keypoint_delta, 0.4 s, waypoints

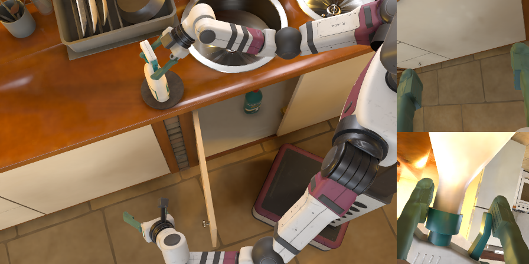R -182 1074 601, -75 56 -35, 44 3 -90, 64. L -206 1216 192, -50 66 57, 86 32 39, 100. Camera 2185, -4 94 34, 100 4 0

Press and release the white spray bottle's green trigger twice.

R499501502511498480486502531 L500500500
